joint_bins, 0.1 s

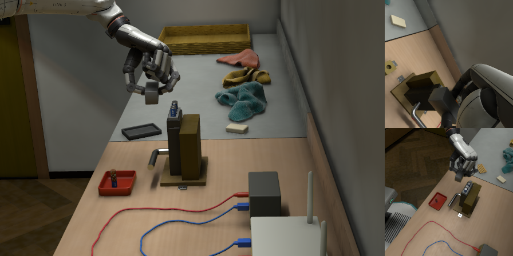R joints -41 25 76 -73 90 22, 625 276 220, -7 -47 -88, 99 -12 -1, 14, tips 24 41 154, 25 91 156, 9 64 89, -15 61 79, -31 59 72. Torso joints 428. Camera 529 -1362 734, 11 93 -35, 99 -14 -5

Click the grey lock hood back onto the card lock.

133 133 118 127 132 122 0 128 128 128 128 128 128 128 128 128 128 128 128 128 128 128 128
